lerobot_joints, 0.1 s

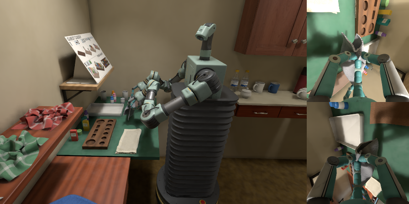R joints 24 38 -26 136 65 -116 -65, 491 -225 954, 68 10 -73, -66 53 -54, 5, tips 0 -12 144, 8 5 142, -9 4 143. L joints 55 9 -74 119 64 -132 -18, 492 -48 952, 67 -14 -72, 66 54 52, 6, tips 0 14 145, 8 -5 142, -9 -4 143. Torso joints 411. Base. Camera 350 1054 1511, -2 -90 -43, -100 0 4
{"right_j1.pos": 23.6, "right_j2.pos": 38.0, "right_j3.pos": -26.1, "right_j4.pos": 135.8, "right_j5.pos": 64.8, "right_j6.pos": -115.9, "right_j7.pos": -65.4, "right_grip.pos": 3, "right_thumb_x.pos": 0.0, "right_thumb_y.pos": -11.7, "right_thumb_z.pos": 144.4, "right_index_x.pos": 7.8, "right_index_y.pos": 5.0, "right_index_z.pos": 142.5, "right_middle_x.pos": -9.2, "right_middle_y.pos": 4.1, "right_middle_z.pos": 143.2, "left_j1.pos": 54.7, "left_j2.pos": 9.5, "left_j3.pos": -74.5, "left_j4.pos": 119.0, "left_j5.pos": 64.3, "left_j6.pos": -131.7, "left_j7.pos": -18.4, "left_grip.pos": 4, "left_thumb_x.pos": 0.0, "left_thumb_y.pos": 14.1, "left_thumb_z.pos": 144.7, "left_index_x.pos": 8.2, "left_index_y.pos": -5.1, "left_index_z.pos": 142.5, "left_middle_x.pos": -8.5, "left_middle_y.pos": -4.4, "left_middle_z.pos": 142.6, "t1.pos": 410.8, "forward.pos": 0.0, "left.pos": 0.0, "turn_left.pos": 0.0}

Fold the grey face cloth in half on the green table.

{"right_j1.pos": 19.2, "right_j2.pos": 35.9, "right_j3.pos": -24.5, "right_j4.pos": 131.2, "right_j5.pos": 46.3, "right_j6.pos": -96.6, "right_j7.pos": -78.7, "right_grip.pos": 5, "right_thumb_x.pos": 0.0, "right_thumb_y.pos": 6.2, "right_thumb_z.pos": 133.6, "right_index_x.pos": -12.9, "right_index_y.pos": -7.7, "right_index_z.pos": 126.8, "right_middle_x.pos": 11.7, "right_middle_y.pos": -6.5, "right_middle_z.pos": 127.9, "left_j1.pos": 54.7, "left_j2.pos": 11.8, "left_j3.pos": -78.4, "left_j4.pos": 115.7, "left_j5.pos": 44.9, "left_j6.pos": -117.1, "left_j7.pos": -26.3, "left_grip.pos": 4, "left_thumb_x.pos": 0.0, "left_thumb_y.pos": -5.0, "left_thumb_z.pos": 133.7, "left_index_x.pos": -12.5, "left_index_y.pos": 7.4, "left_index_z.pos": 127.0, "left_middle_x.pos": 11.7, "left_middle_y.pos": 6.1, "left_middle_z.pos": 127.9, "t1.pos": 411.2, "forward.pos": 0.0, "left.pos": 0.1, "turn_left.pos": 0.0}
